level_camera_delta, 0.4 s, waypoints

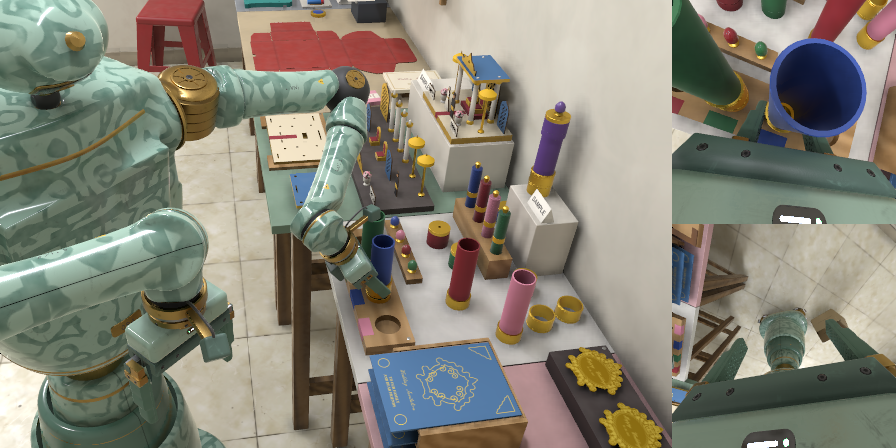R -156 657 528, 0 100 0, -62 0 -78, 110. L 111 882 955, 57 80 20, 34 -1 -94, 47. Base. Camera 941, 2 61 79, 100 -4 0

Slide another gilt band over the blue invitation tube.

R500500500 L501503502500500500492 B500500500
